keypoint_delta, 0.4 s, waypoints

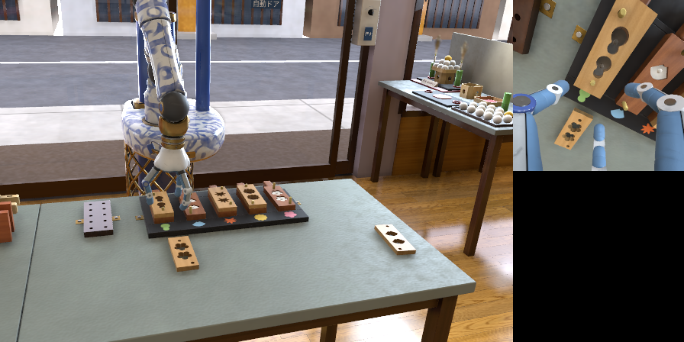R -198 584 1219, -4 100 -2, 95 5 31, 83, tips 0 -53 147, 41 25 146, -41 25 146. Base. Camera 664, 2 37 93, 100 -5 0

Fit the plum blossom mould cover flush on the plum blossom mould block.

R557516361504503504512496509t500503500i503500501m497500501
